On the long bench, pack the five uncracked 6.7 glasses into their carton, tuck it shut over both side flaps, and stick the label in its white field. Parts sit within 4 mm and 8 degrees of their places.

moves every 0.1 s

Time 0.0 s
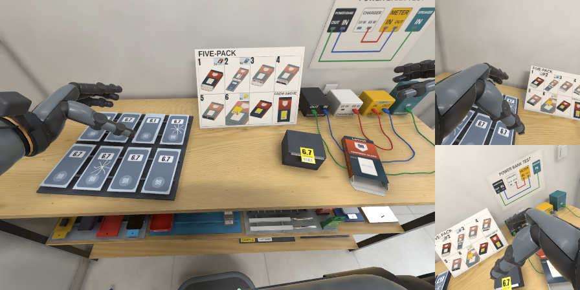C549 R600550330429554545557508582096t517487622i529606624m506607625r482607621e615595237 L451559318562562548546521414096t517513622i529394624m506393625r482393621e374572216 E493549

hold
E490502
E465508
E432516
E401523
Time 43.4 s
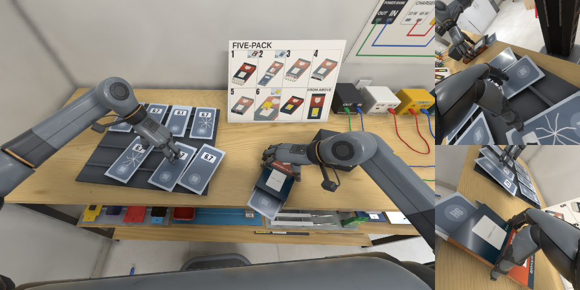C554 R552629316504600506416500555096t517486621i529602625m506600625r483599621e616592228 L454622328489599506408488538094t517509623i529398624m506398625r487460567e388577268 E496553

Ri501495501r498498500 L512508499500502500500
Ri501495501r498498501 L501509501
Ri501495501r498497501 L494505502
Ri501495501r498498501 L491502504
Ri501495501r497499500 L490502504
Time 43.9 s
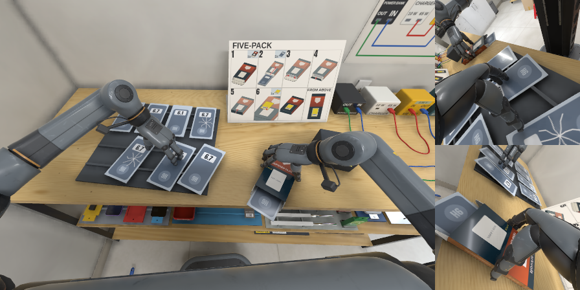C554 R552629316504600506416500555096t517486621i529602625m506600625r483599621e616592228 L454624329490599506409488539095t517509623i529398624m506397624r487460567e389578269 E496553

Ri501495501r497499500 L490502504
Ri501495501r497499500 L490502504m500502500
Ri501495501r497499500 L492499503m500503501
Rt501514504i501495501r497498500 L496492499500500500500
Ri501495501r497498500 L500490490500500499500
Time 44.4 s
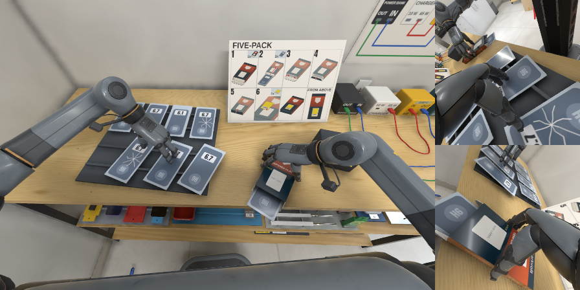C554 R552629316504600506416500555096t517486621i529602625m506600625r483599621e616592228 L450622329490599506408489539093t517509623i529398624m506399625r487460567e388577268 E496553

Ri501495501r498498500 L502495476499500497500m500499500
Ri501495501r498498500 L503501467499500495500e488505474
Ri501495501r498498501 L504503465498500494500
Ri501495501r498498501 L504503468498500494500
Ri501495501r498498501 L503503476499500496500
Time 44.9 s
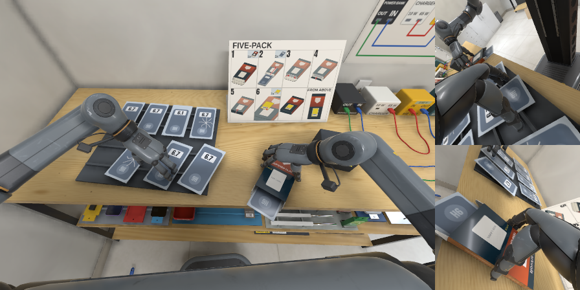C554 R552629316504600506416500555096t517486621i529602625m506600625r483599621e616592228 L452622312499600504408498539094t517509623i529398624m506398625r487460567e382578256 E496553

Ri501495501r497499500 L502502485499500497500
Ri501495501r497499500 L501501494
Ri501495501r497499500
Ri501495501r497499500
Ri501495501r497499500
Ri501495501r497499500 L501502500
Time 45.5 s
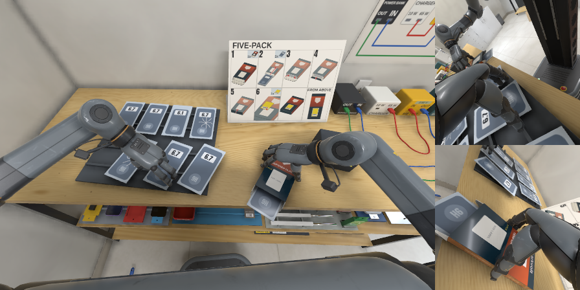C554 R552629316504600506416500555096t517486621i529602625m506600625r483599621e616592228 L453622309501600503408500539094t517509623i529398624m506398625r487460567e380578252 E496553

Ri501495501r498498500 L502507498500501500500
Ri501495501r498498500 L502510498
Ri501495501r498498500 L501510499
Ri501495501r498498500 L500509500499500499500
Ri501495501r498498501 L500508500
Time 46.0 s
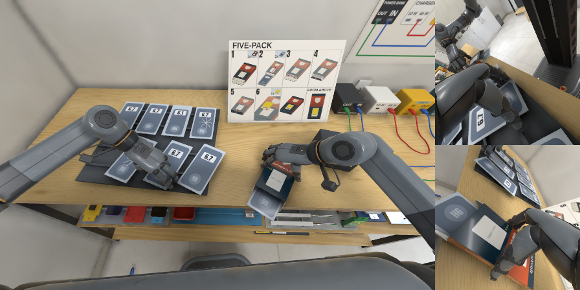C554 R552629316504600506416500555096t517486621i529602625m506600625r483599621e616592228 L453627309502600503408501540094t517509623i529398624m506398625r487460567e381580252 E496553

Ri501495501r498497501 L500506501500500499500
Ri501495501r498498501 Lt500499501
Ri501495501r497499500
Ri501495501r497499500 Lt500498501
Ri501495501r497499500 Lt500497501
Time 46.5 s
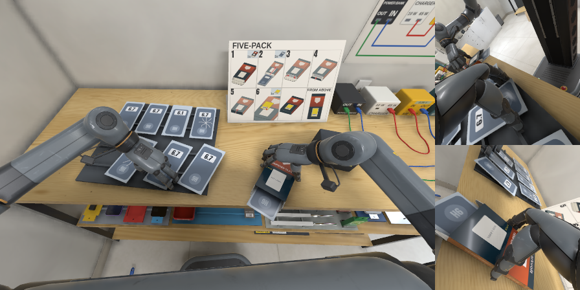C553 R552629316504600506416500555096t517486621i529602625m506600625r483599621e616592228 L453627309502600503408500540095t517510623i529398624m506398625r487460567e381580252 E496553

Ri501495501r497498500 L500503501
Ri501495501r498498500 L500500501t500496501
Ri501495501r498498500 L499498501
Ri501495501r498498500 L500495501t500496501
Ri501495501r498498500 L500494500
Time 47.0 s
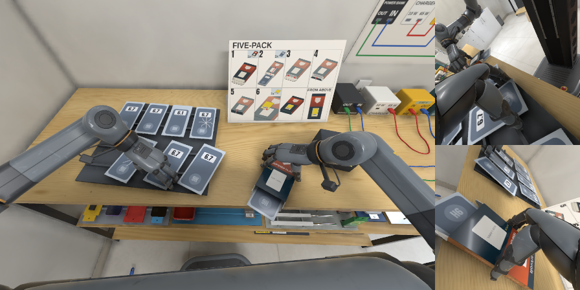C554 R553629316504600506416500555096t517486621i529602625m506600625r483599621e616592228 L453626309502600503408501540092t517507624i529398624m506398625r487460567e381580252 E496553

Ri501495501r498498501 L500494500t500501500
Ri501495501r498497501 L500495500
Ri501495501r498498501
Ri501495501r497499500
Ri501495501r497499500
Ri501495501r497499500
Ri501495501r497498500
Ri501495501r498498500
Ri501495501r498498500 L501501501
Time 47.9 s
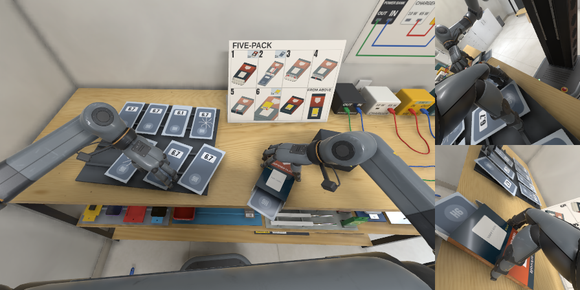C554 R552629316504600506416500555096t517486621i529602625m506600625r483599621e616592228 L453624308503600503408501540093t517508623i529398624m506398625r487460567e380579252 E496553

Ri501495501r498498500 L501502501500500501500
Ri501495501r498498501 L500504500
Ri501495501r498498501 L500506500
Ri501495501r498498501 L500508500
Ri501495501r497499500 L500508500500500499500
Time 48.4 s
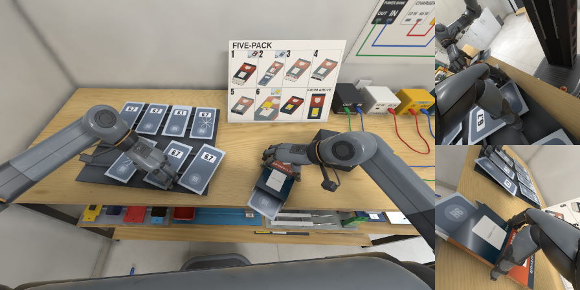C554 R552629316504600506416500555096t517486621i529602625m506600625r483599621e616592228 L453627309502600503408501540093t517508623i529398624m506398625r487460567e381580252 E496553

Ri501495501r497499500 L500506500
Ri501495501r497499500
Ri501495501r497499500 L499505501
Ri501495501r497499500
Ri501495501r497498500
Ri501495501r498498500 L499503502
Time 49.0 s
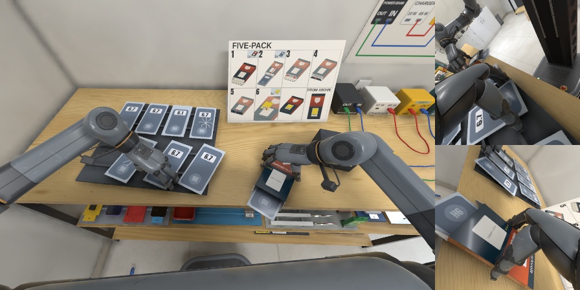C553 R552629316503600506416500555096t517486622i529602625m506600625r483599621e616592229 L453627309501600504408500540095t516509623i529398624m506398625r487460567e380580252 E496553

Ri501495501r498498500 L499501502t501498501
Ri501495501r498498500 L499498501
Ri501495501r498498501 L499496501
Ri501495501r498498501 L500494501499500499500
Ri501495501r498498501 L500493501t500501500
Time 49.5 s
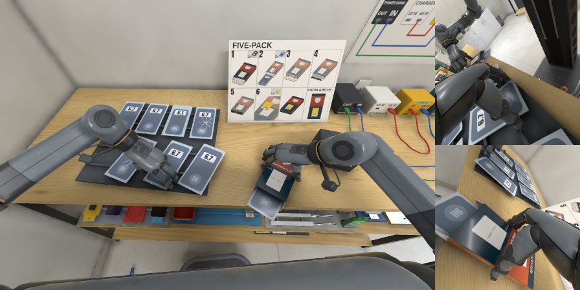C554 R553629316504600506416500555096t517486622i529602625m506600625r483599621e616592228 L453626309502600503408501540093t517507624i529398624m506398625r487460567e381579252 E496553

Ri501495501r497499500 L500495500
Ri501495501r497499500
Ri501495501r497499500
Ri501495501r497499500
Ri501495501r497499500
Rt502514504i501495501r497499500
Ri501495501r497498500
Ri501495501r498498500
Rt501514504i501495501r498498500 L501502501500500501500
Ri501495501r498498500 L501504500
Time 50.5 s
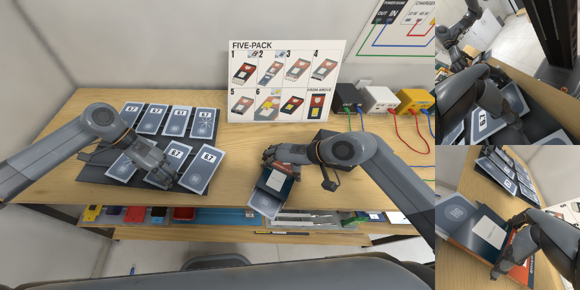C554 R553629316504600506416500555096t517486622i529602625m506600625r483599621e616592228 L453625309502600502408501540094t517508623i529398624m506398625r487460567e381579252 E496553

Ri501495501r498498501 L500506500
Ri501495501r498498501 L500507500
Ri501495501r498498501 L500508501500500499500
Ri501495501r497499500 L500506501
Ri501495501r497499500 L499505501
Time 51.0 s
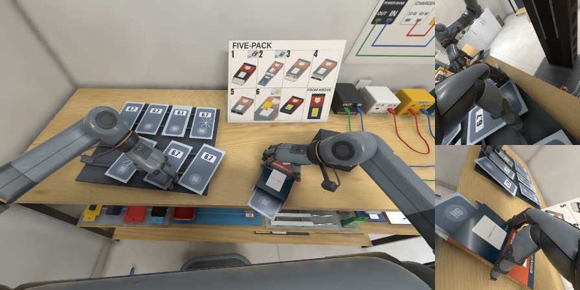C553 R552629316504600506416500555096t517486621i529602625m506600625r483599621e616592229 L454627309502600503408501540095t517509623i529398624m506398625r487460567e381580252 E496553

Ri501495501r497499500
Ri501495501r497499500 Lt500498501
Ri501495501r497498500
Ri501495501r497498500 L499503501
Ri501495501r498498500 L499501501t500497501
Ri501495501r498498500 L499498501
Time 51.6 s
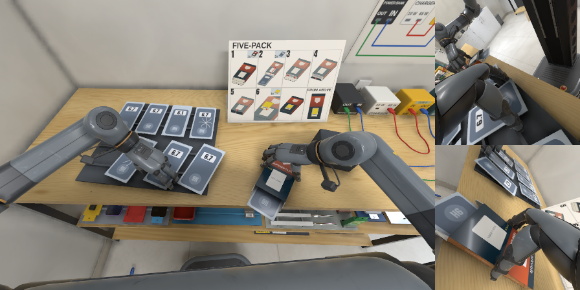C554 R552629316504600506416500555096t517486621i529602625m506600625r483599621e616592228 L453627309501600503408500540095t517509623i529398624m506398625r487460567e381579252 E496553

Ri501495501r498498501 L500496501t500497501
Ri501495501r498498501 L500494501t500499500
Ri501495501r498498500 L500493501t500501500
Ri501495501r497499500 L500495500
Ri501495501r497499500
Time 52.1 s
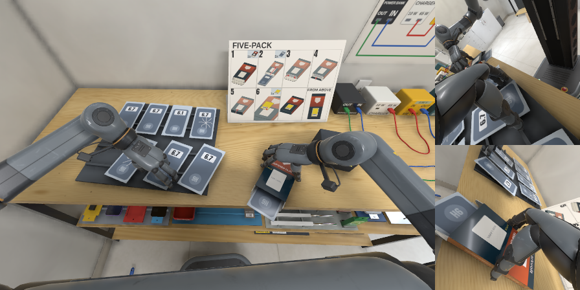C554 R552629316504600506416500555096t517486621i529602625m506600625r483599621e616592228 L453624309503600503408501540093t517508623i529398624m506398625r487460567e380579252 E496553

Ri501495501r498498500
Ri501495501r498498500
Ri501495501r498498500
Ri501495501r498498501
Ri501495501r498497501
Ri501495501r498498501
Ri501495501r497499500 L501502501500500501500
Ri501495501r497499500 L501504501
Ri501495501r497499500 L500506500
Ri501495501r497498500 L500508500
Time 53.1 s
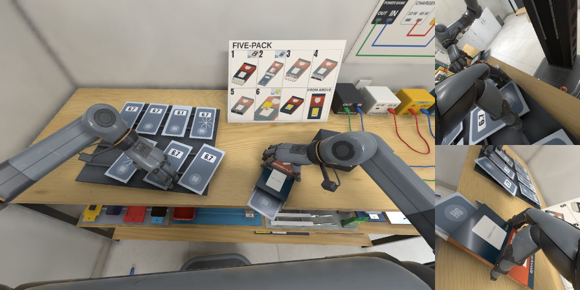C554 R552629316504600506416500555096t517486621i529602625m506600625r483599621e616592228 L453626308502600502408501540093t517508623i529398624m506398625r487460567e381579252 E496553

Ri501495501r497498500 L500508500500500499500
Ri501495501r498498500 L500506501
Ri501495501r498498500
Ri501495501r498498501
Ri501495501r498497501
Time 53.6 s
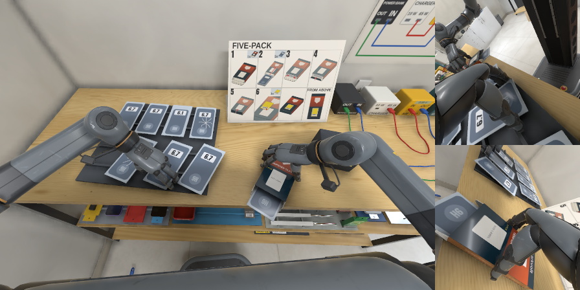C553 R552629316504600506416500555096t517486622i529602625m506600625r483599621e616592229 L454627309501600503408500540095t516510623i529398624m506398625r487460567e380580252 E496553

Ri501495501r498498501 Lt501498501
Ri501495501r497499500 L499504501
Ri501495501r497499500 L499501501t501497501
Ri501495501r497499500 L499498501
Ri501495501r497499500 L499495501
Ri501495501r497498500 L500494501
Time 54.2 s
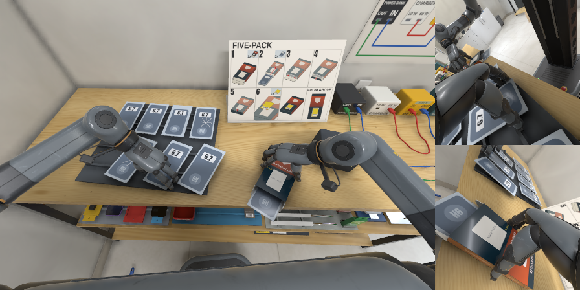C554 R553629316504600506416500555096t517486621i529602625m506600625r483599621e616592228 L453626308502600503408501540092t517507624i529398624m506398625r487460567e381579252 E496553

Ri501495501r497498500 L500494501t500501500
Ri501495501r498498500 L500495500
Ri501495501r498498500
Ri501495501r498498500
Ri501495501r498498501
Ri501495501r498497501
Ri501495501r498498501
Ri501495501r497499500
Ri501495501r497499500 L501501501
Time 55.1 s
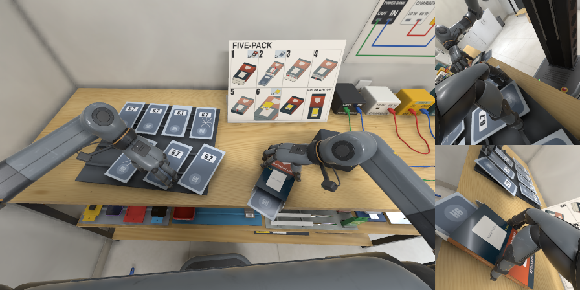C554 R552629316504600506416500555096t517486621i529602625m506600625r483599621e616592228 L453624308503600503408502540093t517508623i529398624m506398625r487460567e380579252 E496553

Ri501495501r497499500 L501502501500500501500
Ri501495501r497498500 L500504500
Ri501495501r497498500 L500506500
Ri501495501r498498500 L500508500
Ri501495501r498498500 L500508501500500499500
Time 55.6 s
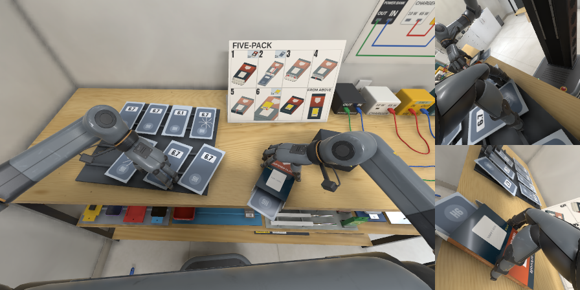C554 R552629316504600506416500555096t517486621i529602625m506600625r483599621e616592228 L453627308502600503408501540093t517508623i529398624m506398625r487460567e381579252 E496553

Ri501495501r498498501 L500506501
Ri501495501r498498501 L499506501
Ri501495501r498498501
Ri501495501r497499500
Ri501495501r497499500
Ri501495501r497499500 L498504501t500498501
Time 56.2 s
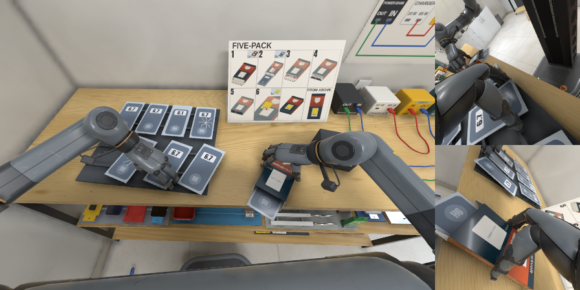C553 R552629316504600506416500555096t517486622i529602625m506600625r483599621e616592229 L453627309501600504408500540095t517510623i529398624m506398625r487460567e380579252 E496553

Ri501495501r497498500 L499501501
Ri501495501r497498500 L499498501
Ri501495501r497498500 L499495501t500498501
Ri501495501r498498500 L500494501t500499500
Ri501495501r498498500 L501494501t500501500
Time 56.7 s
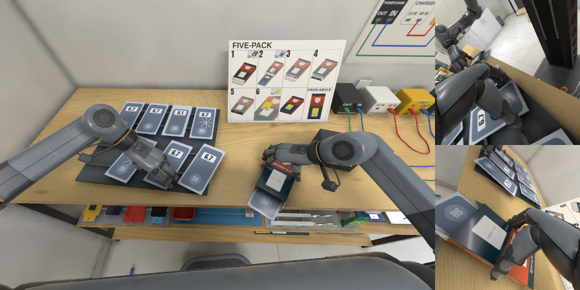C554 R552629316504600506416500555096t517486622i529602625m506600625r483599621e616592228 L453625309503600503408501540092t517507624i529398624m506398625r487460567e380579252 E496553

Ri501495501r498498501 L501495500
Ri501495501r498498501
Ri501495501r498498501
Ri501495501r497499500
Ri501495501r497499500
Ri501495501r497499500 L500500501
Ri501495501r497499500
Ri501495501r497499500 L500501500500499500500
Ri501495501r497498500 L500502499500497501500
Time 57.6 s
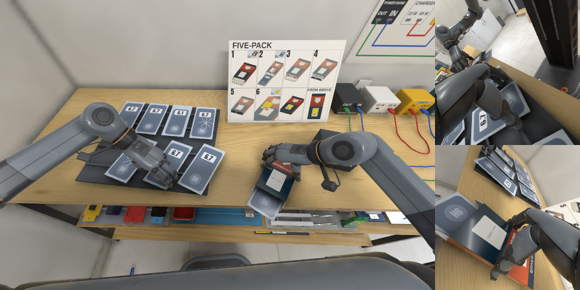C554 R552629316504600506416500555096t517486622i529602625m506600625r483599621e616592228 L453624308503600503408502539094t517508623i529398624m506398625r487460567e380578252 E496553

Ri501495501r497498500 L500502499500495501500
Ri501495501r498498500 L500502499500495501500
Ri501495501r498498500 L499503499500496501500
Ri501495501r498498501 L500505500500498500500
Ri501495501r498498501 L500507500500499499500
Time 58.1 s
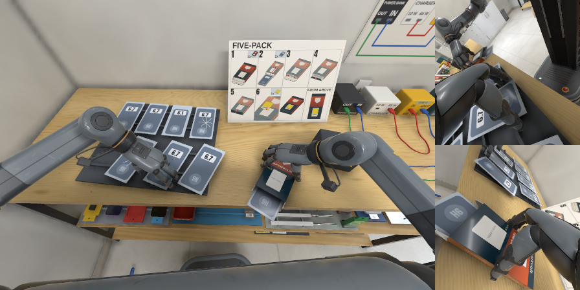C554 R552629316504600506416500555096t517486622i529602625m506600625r483599621e616592228 L453626308501600503405500532094t517508623i529398624m506398625r487460567e379578250 E496553

Ri501495501r498498501 L500508500
Ri501495501r497499500 L500506500500500499500
Ri501495501r497499500 L500503501
Ri501495501r497499500
Ri501495501r497499500
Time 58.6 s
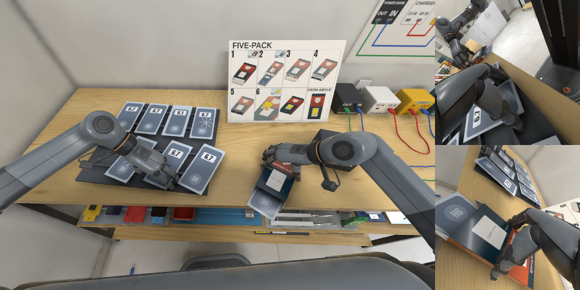C554 R552629316504600506416500555096t517486622i529602625m506600625r483599621e616592228 L453628308502600503405501532094t517508623i529398624m506398625r487460567e380579249 E496553

Ri501495501r497499500
Ri501495501r497498500 Lt500494500i499506500m500504499
Ri501495501r497498500
Ri501495501r498498500 Lt500495500i500505500m500505500
Ri501495501r498498500 Lt500498501i500501501m500501501
Ri501495501r498498501 Lt500492502i500503501m500504501r500500498
